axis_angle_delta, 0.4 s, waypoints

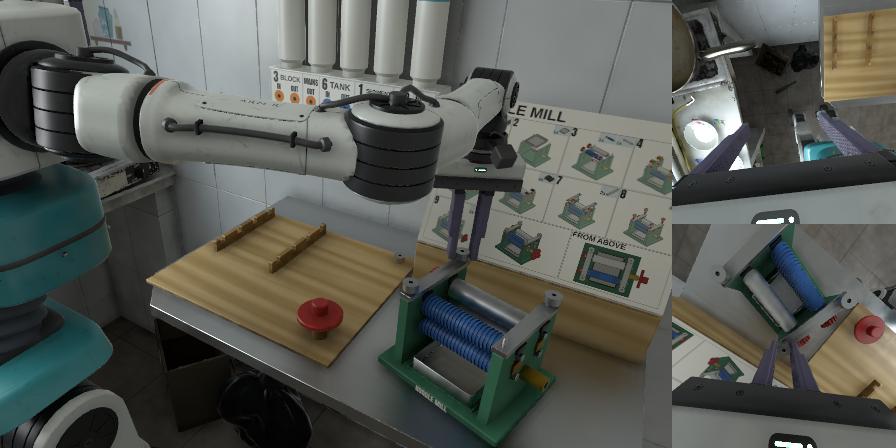R 443 -557 171, 0 0 -100, -42 91 0, 23. L 331 230 406, 0 0 -100, 0 -100 0, 128. Base. Camera -250 -695 578, 77 42 -47, 49 -87 2

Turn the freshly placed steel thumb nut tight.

right position: 0.1 0.0 0.0; rotation: 0.02 -0.05 1.00 0.3; gripper: 3.3
left position: 0.0 0.0 0.0
base: 0.0 0.0 0.0
